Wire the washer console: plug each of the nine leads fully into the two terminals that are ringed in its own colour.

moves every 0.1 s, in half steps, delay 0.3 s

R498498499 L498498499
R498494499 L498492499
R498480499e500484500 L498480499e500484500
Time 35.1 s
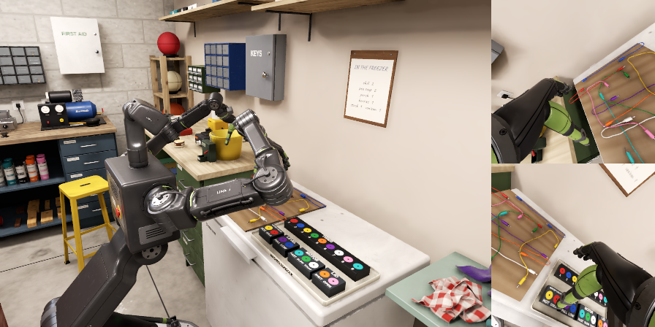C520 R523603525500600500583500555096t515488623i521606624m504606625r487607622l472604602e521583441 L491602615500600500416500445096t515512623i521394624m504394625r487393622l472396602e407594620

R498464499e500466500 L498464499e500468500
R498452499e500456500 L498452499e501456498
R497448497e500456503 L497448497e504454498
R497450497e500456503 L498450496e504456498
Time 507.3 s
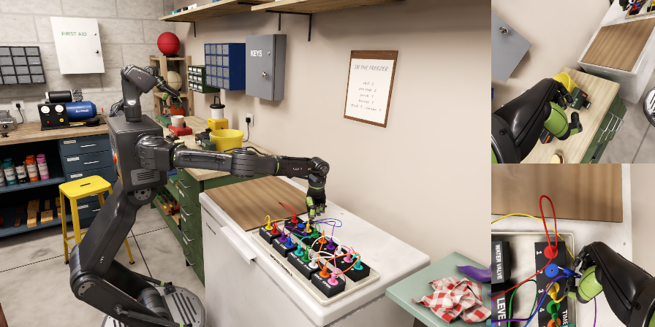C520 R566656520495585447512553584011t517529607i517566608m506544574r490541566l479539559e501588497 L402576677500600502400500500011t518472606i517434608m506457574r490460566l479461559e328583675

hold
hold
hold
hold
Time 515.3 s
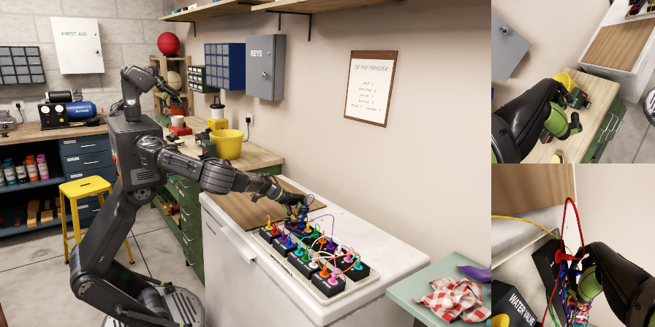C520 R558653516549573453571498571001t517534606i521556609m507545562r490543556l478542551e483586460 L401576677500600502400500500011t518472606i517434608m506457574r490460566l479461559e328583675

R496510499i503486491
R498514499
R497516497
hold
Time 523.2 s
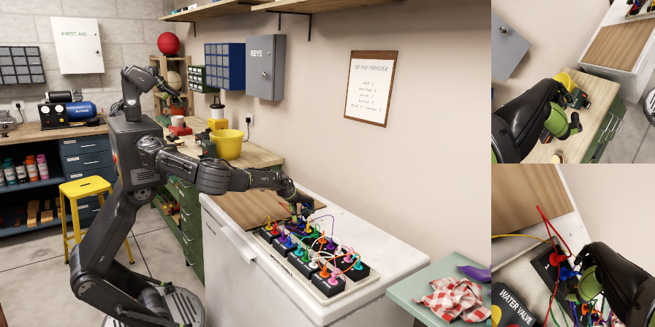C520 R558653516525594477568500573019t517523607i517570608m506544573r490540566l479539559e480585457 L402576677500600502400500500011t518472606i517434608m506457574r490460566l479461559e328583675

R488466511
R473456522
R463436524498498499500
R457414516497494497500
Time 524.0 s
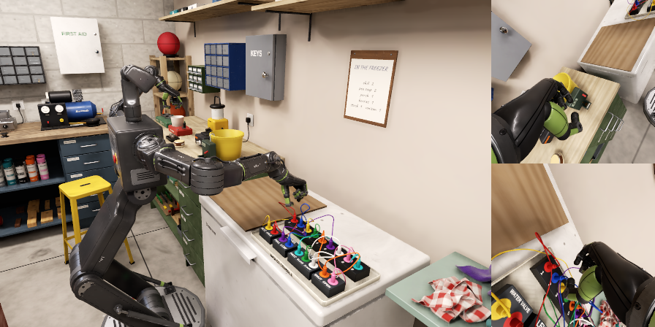C520 R550635521528593477566499576018t517524606i517570608m506544574r490540566l479539559e477583453 L402576677500600502400500500011t518472606i517434608m506457574r490460566l479461559e328583675

R449476406492476491500e403542450
R459492398492478491500e402548460
R467500395494478489500e401548470
R472502394494478489500e406544480
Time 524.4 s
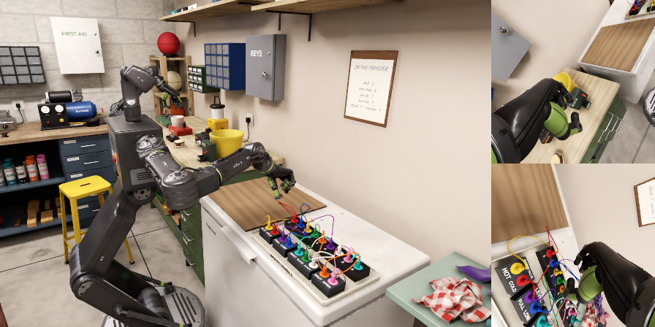C520 R537623507538590477552499585018t517524606i517570608m506544574r490540566l479539559e460587442 L401576677500600502400500500011t518472606i517434608m506457574r490460566l479461559e328583675

R476506400495480490500e420534489
R479506411495482493500e436534495
R485504434495486493500e460524500
R491502458497490495500
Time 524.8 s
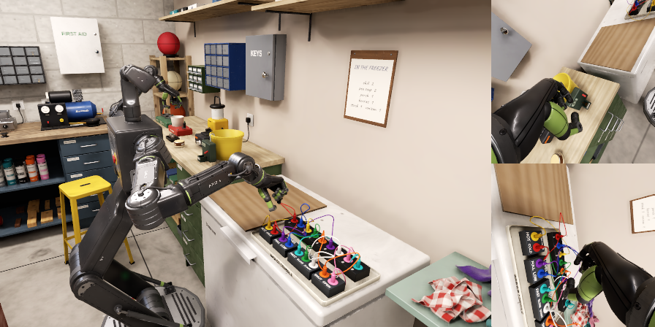C520 R530623484549585480538500593018t517524606i517570608m506544574r490540566l479539559e439598435 L401576677500600502400500500011t518472606i517434608m506457574r490460566l479461559e328583675

R496500478
R498500490499498502500
hold
hold
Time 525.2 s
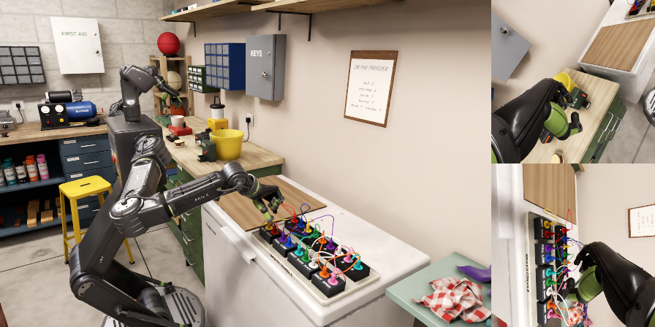C520 R527624471555582484529500596018t517524606i517570608m506544574r490540566l479539559e429603434 L401576677500600502400500500011t518472606i517434608m506457574r490460566l479461559e328583675

hold
hold
R503500503
R505500504
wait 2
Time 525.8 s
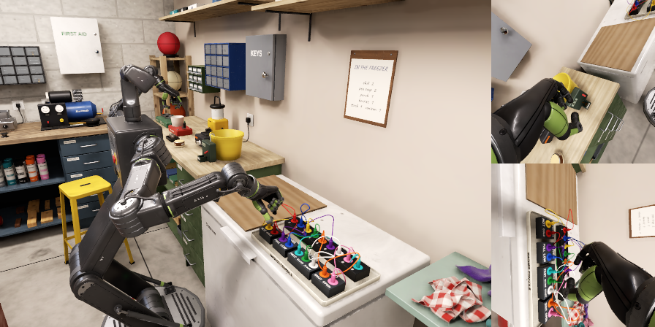C520 R527624470554582484528500596018t517524606i517570608m506544574r490540566l479539559e428603434 L401576677500600502400500500011t518472606i517434608m506457574r490460566l479461559e328583675

hold
hold
hold
hold
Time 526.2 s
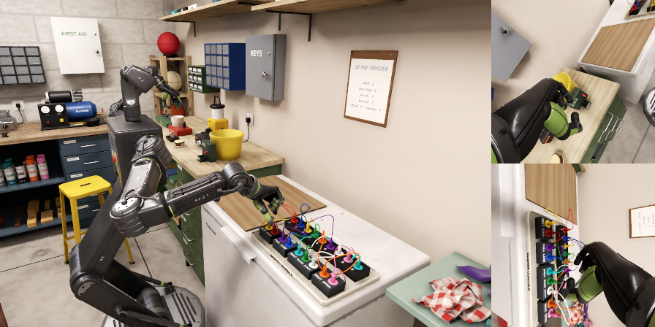C520 R527624471554582484528500596018t517524606i517570608m506544574r490540566l479539559e429603434 L401576677500600502400500500011t518472606i517434608m506457574r490460566l479461559e328583675

hold
hold
hold
hold
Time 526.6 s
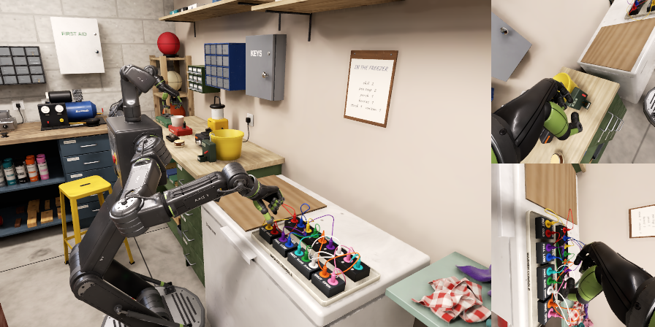C520 R527624471554582484528500596018t517524606i517570608m506544574r490540566l479539559e429603434 L401576677500600502400500500011t518472606i517434608m506457574r490460566l479461559e328583675

hold
hold
hold
hold
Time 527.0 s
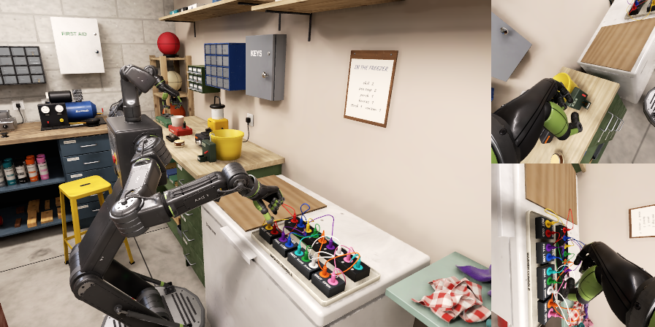C520 R527624471554582484528500596018t517524606i517570608m506544574r490540566l479539559e429603434 L401576677500600502400500500011t518472606i517434608m506457574r490460566l479461559e328583675

done
